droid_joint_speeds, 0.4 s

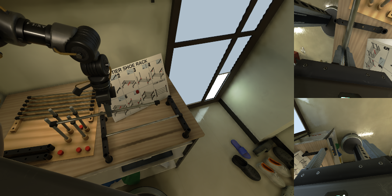R joints 151 59 -133 126 -84 29 -155, 382 -419 394, 0 0 -100, -84 -54 0, 110. L joints 111 40 -118 122 -65 22 108, 399 243 241, -26 -13 -96, 85 44 -29, 10. Torso joints 843. Head 13 49. Camera 126 17 706, 64 14 -76, 22 -98 0

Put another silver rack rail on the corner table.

[0.00, 0.00, 0.00, 0.00, 0.00, -0.01, 0.00, 0.00, -0.42, -0.52, 0.03, -0.24, 0.23, -0.33, 0.34, 1.00, 0.002, 0.00, 0.00]
